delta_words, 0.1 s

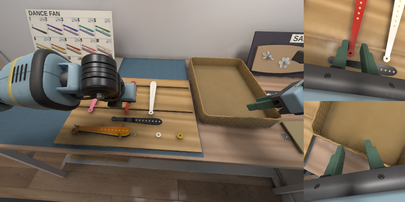R 330 310 255, -27 86 43, 86 1 51, 39. L -100 350 307, 3 88 47, 100 -1 -6, 24. Base. Camera 432, 0 76 65, 100 0 0

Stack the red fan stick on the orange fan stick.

R right 0 L down 12 tipaway 0 B500500500
